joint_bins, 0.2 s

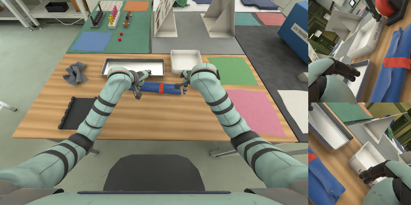R joints 34 24 -22 118 50 -117 77, 509 -147 901, 9 0 -100, 100 0 9, 81, tips 13 -8 104, 18 88 105, 3 88 105. L joints 34 13 -22 110 44 -89 27, 524 45 892, 26 -5 -97, -77 60 -23, 81, tips 13 9 104, 18 -87 105, 4 -88 105. Torso joints 239. Base. Head 0 52. Camera 134 -1 1348, 51 0 -86, 0 -100 0

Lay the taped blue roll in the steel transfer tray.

128 128 128 128 128 129 128 255 128 128 128 128 128 128 128 128 128 130 124 132 128 123 111 151 255 128 128 128 128 128 128 128 128 128 129 128 128 128 128 128
